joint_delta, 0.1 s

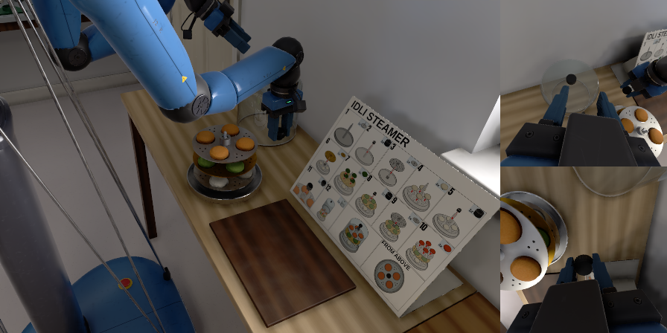R joints -22 21 74 0 -93 -74, 533 -35 139, 2 1 -100, 100 9 2, 31. L joints 9 -4 121 30 -77 -35, 533 181 304, 66 -38 -65, -50 -87 0, 52. Torso joints 796. Base. Camera 16 -785 744, 39 68 -63, 88 -47 5

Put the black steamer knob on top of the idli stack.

R479463616501417521489 B500500500
